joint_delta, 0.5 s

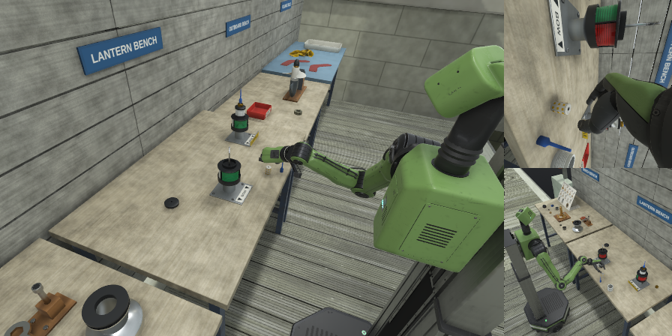R joints 6 35 116 -71 -23, 529 -410 84, 24 -74 -63, 95 31 0, 24, tips 15 20 124, 15 73 125, 6 43 74, -10 40 66. Torso joints 692. Base. Camera 295 577 778, 24 -77 -59, -94 -34 5

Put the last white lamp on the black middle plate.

R475497478553498495t500505500i500497500m500500499r500500499 B500500500
